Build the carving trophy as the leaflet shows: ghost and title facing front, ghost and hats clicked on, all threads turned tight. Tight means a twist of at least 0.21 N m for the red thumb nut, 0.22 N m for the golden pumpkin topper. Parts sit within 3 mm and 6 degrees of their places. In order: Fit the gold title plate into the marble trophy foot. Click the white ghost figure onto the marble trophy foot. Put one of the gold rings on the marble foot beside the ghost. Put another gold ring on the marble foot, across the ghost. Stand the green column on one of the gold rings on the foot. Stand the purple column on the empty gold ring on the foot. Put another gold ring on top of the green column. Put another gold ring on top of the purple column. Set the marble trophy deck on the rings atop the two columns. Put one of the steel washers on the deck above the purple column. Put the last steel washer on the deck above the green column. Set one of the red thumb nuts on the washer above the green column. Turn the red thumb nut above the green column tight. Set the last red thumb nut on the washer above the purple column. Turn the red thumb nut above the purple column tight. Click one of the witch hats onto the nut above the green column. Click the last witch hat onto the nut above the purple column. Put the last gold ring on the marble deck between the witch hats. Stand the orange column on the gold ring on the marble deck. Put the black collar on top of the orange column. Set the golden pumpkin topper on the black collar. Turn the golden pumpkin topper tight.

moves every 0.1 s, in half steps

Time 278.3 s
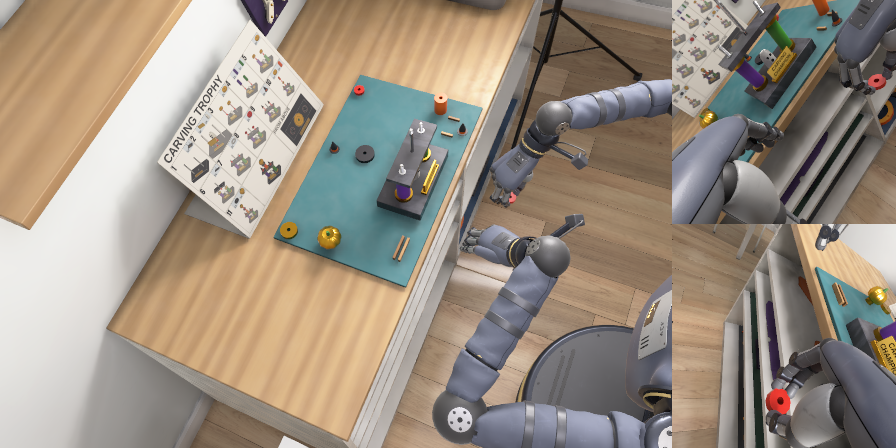C562 R558828429500600501418501443019t515530624i524564625m506564625r490543556l478542550e652793463 L542803380500600500564500423096t515512623i521394624m504394625r487393622l472396602e514779297

hold
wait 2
R500494498 L500494500
R500486498e502486500 L500486500e500486500
R500476500e502476500 L500476500e500476500
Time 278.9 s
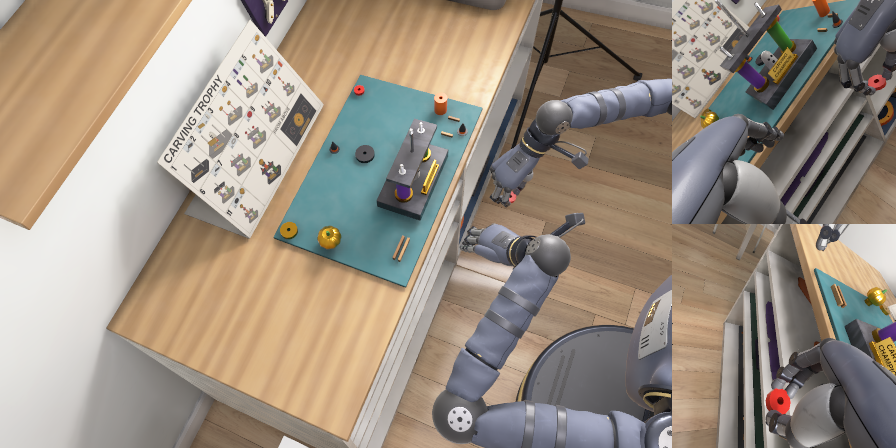C562 R558827429500600500418501443019t515530624i524564625m506564625r490543556l478542550e652792463 L542802380500600500564500423096t515512623i521394624m504394625r487393622l472396602e514778298

R500468500e502466500 L500468498e500468500
R500462500e502462500 L500462498e500462500
R500452500e502454500 L500454500e500454500
R500446500e500452500 L500446500e500450502
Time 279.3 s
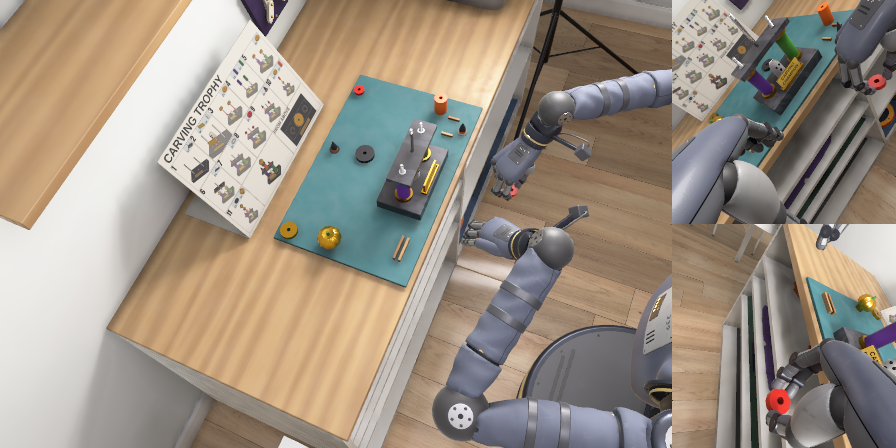C562 R558819429500600500418501443019t515530624i524564625m506564625r490543556l478542550e652784463 L542794380500600500564500423096t515512623i521394624m504394625r487393622l472396602e514770297

R500440500e500452500 L502442500e500448502
R500444498e500452500 L500446500e500448502
R500452498e502454500 L500454500e500454500
R500454500e502454500 L500454500e500454500
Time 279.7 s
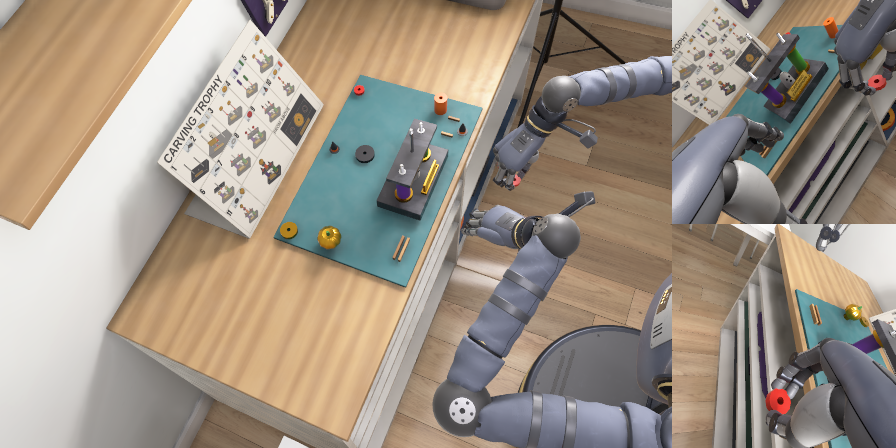C562 R558807429500600500418501443019t515530624i524564625m506564625r490543556l478542550e652773463 L542782380500600500564500423096t515512623i521394624m504394625r487393622l472396602e514759298

R500454500e502454500 L500454498e500454500
R500454500e502454500 L500454500e500454500
R500454500e502454500 L500454500e500454500
R500454500e502454500 L500454500e500454500
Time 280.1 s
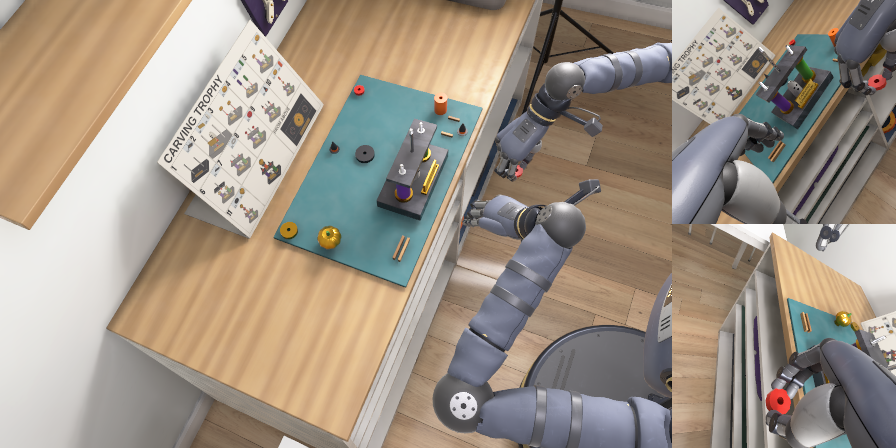C562 R558797429500600501418501443019t515530624i524564625m506564625r490543556l478542550e652763463 L542772380500600500564500423096t515512623i521394624m504394625r487393622l472396602e514749298

R500454500e502454500 L500454498e500454500
R500454500e502454500 L500454498e500454500
R500450498e500454500 L500452500e500452500
R500452498e500454500 L500452500e500452500
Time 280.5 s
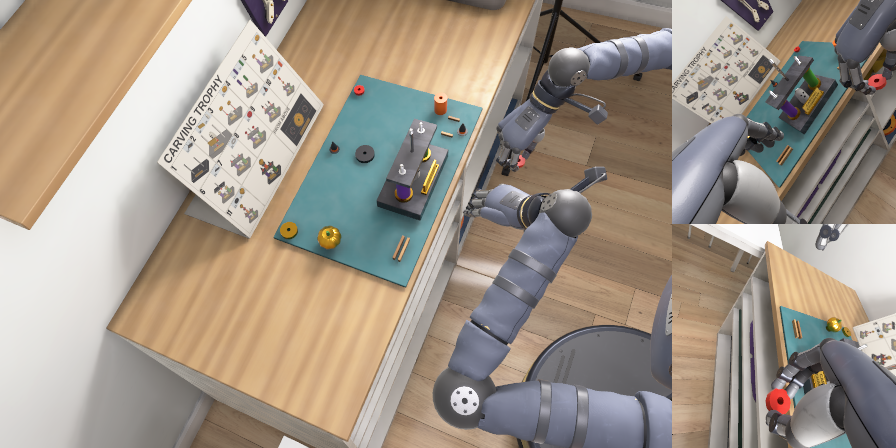C562 R558787429500600500418501443019t515530624i524564625m506564625r490543556l478542550e652753463 L542762380500600500564500423096t515512623i521394624m504394625r487393622l472396602e514739298

R500452500e500454500 L500452500e500454500
R500456500e502454500 L500456500e500456500
R500452500e502454500 L500454500e500454500
R500454500e502454500 L502454500e500454500
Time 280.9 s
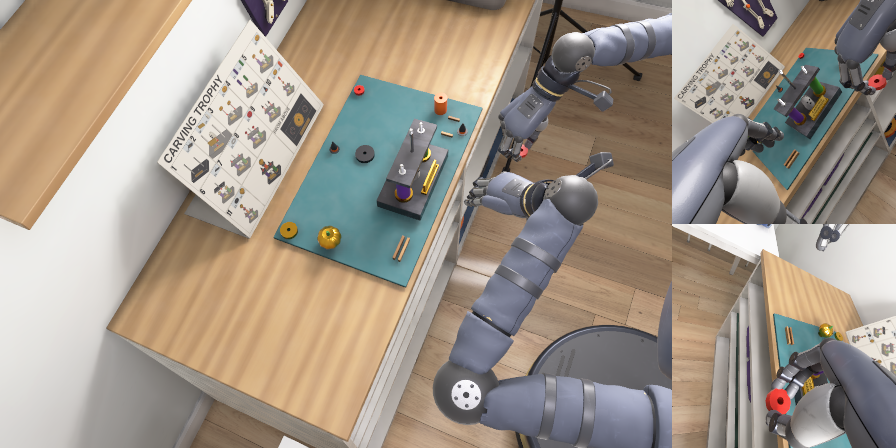C562 R558777429500600501418501443019t515530624i524564625m506564625r490543556l478542550e652743463 L542752380500600500564500423096t515512623i521394624m504394625r487393622l472396602e514729298

R500452500e502452500 L500452498e500452500
R500454498e502454500 L500456498e500454500
R500456498e502454500 L500458500e500456500
R500464500e502456500 L500462500e500460500
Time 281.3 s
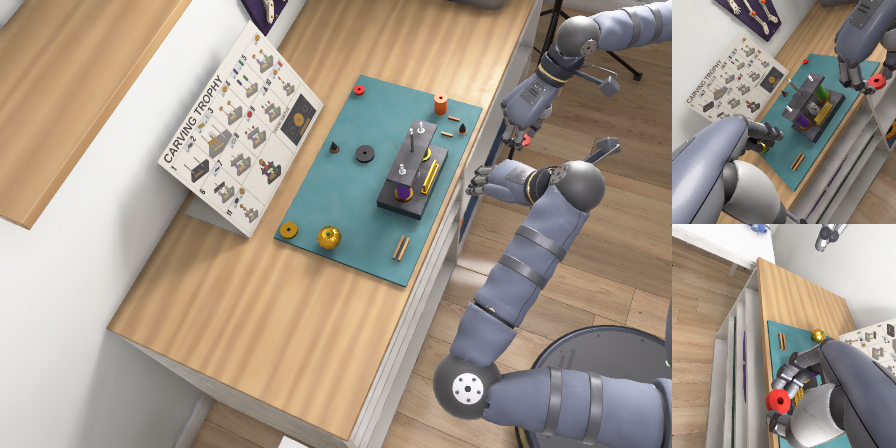C562 R558767429500600500418501443019t515530624i524564625m506564625r490543556l478542550e652733463 L542743380500600500564500423096t515512623i521394624m504394625r487393622l472396602e514719298

R500470500e504462500 L500470500e500466498
R500480500e502476500 L500480500e500476498
R500490500 L500488500
R500496500
